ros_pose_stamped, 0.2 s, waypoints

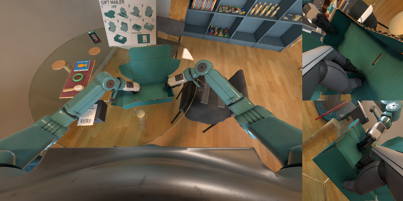R 513 -117 46, 26 13 -96, -15 98 10, 4, tips 15 34 125, 16 62 125, 7 44 64. L 499 104 20, 32 5 -95, -18 98 -1, 0, tips 16 -39 123, 23 -50 125, 5 -51 124. Base. Head 0 62. Camera 141 0 564, 47 0 -88, 0 -100 0
right_pose: {position: {x: 0.5135, y: -0.1168, z: 0.0465}, orientation: {x: -0.066, y: 0.987, z: 0.059, w: 0.136}}
right_gripper: {position: 0.0039}
right_thumb: {thumb_x: 0.0152, thumb_y: 0.0340, thumb_z: 0.1250}
right_index: {index_x: 0.0159, index_y: 0.0618, index_z: 0.1253}
right_middle: {middle_x: 0.0065, middle_y: 0.0441, middle_z: 0.0640}
left_pose: {position: {x: 0.4992, y: 0.1037, z: 0.0198}, orientation: {x: -0.089, y: 0.983, z: 0.010, w: 0.162}}
left_gripper: {position: 0.0000}
left_thumb: {thumb_x: 0.0158, thumb_y: -0.0385, thumb_z: 0.1234}
left_index: {index_x: 0.0229, index_y: -0.0500, index_z: 0.1248}
left_middle: {middle_x: 0.0049, middle_y: -0.0511, middle_z: 0.1238}
base: {forward: 0.0000, left: 0.0000, turn_left: 0.000}
head: {pan: -0.001, tilt: 1.080}

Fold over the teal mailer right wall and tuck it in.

right_pose: {position: {x: 0.5117, y: -0.1176, z: 0.0296}, orientation: {x: -0.068, y: 0.988, z: 0.053, w: 0.127}}
right_gripper: {position: 0.0058}
right_thumb: {thumb_x: 0.0153, thumb_y: 0.0340, thumb_z: 0.1249}
right_index: {index_x: 0.0157, index_y: 0.0652, index_z: 0.1258}
right_middle: {middle_x: 0.0065, middle_y: 0.0439, middle_z: 0.0684}
left_pose: {position: {x: 0.4992, y: 0.1049, z: 0.0119}, orientation: {x: -0.088, y: 0.984, z: 0.014, w: 0.157}}
left_thumb: {thumb_x: 0.0181, thumb_y: -0.0650, thumb_z: 0.1109}
left_index: {index_x: 0.0190, index_y: -0.0340, index_z: 0.1167}
left_middle: {middle_x: 0.0050, middle_y: -0.0444, middle_z: 0.1204}
base: {forward: -0.0001, left: 0.0000, turn_left: 0.000}
head: {pan: -0.002, tilt: 1.074}
